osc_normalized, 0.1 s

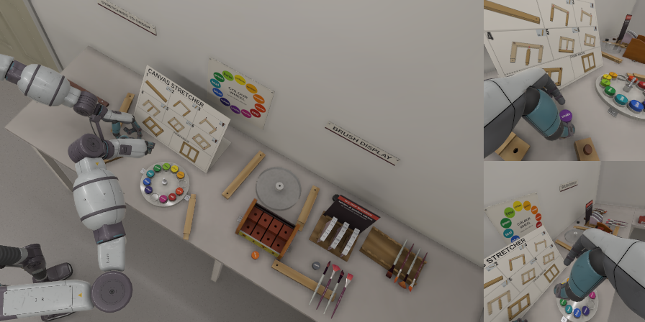R 707 133 343, 31 48 -82, 82 -57 -2, 30, tips 21 23 153, 21 93 155, 9 54 93. L 682 323 39, 5 -59 -81, -100 -9 0, 31, tips 21 -23 154, 22 -93 155, 9 -54 93. Base. Camera 652 -585 1682, 25 35 -90, 91 -40 10

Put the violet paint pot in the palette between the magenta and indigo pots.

[0.000, 0.000, 0.000, 0.000, 0.000, 0.000, 0.49, 0.000, 0.000, 0.000, 0.000, 0.000, 0.000, 0.000, 0.000, 0.000, 0.008, -0.005, -0.018, 0.000, 0.000, 0.000, 0.55, -0.001, -0.034, 0.000, 0.001, 0.027, 0.001, 0.000, 0.000, 0.000, 0.000, 0.000, 0.000]
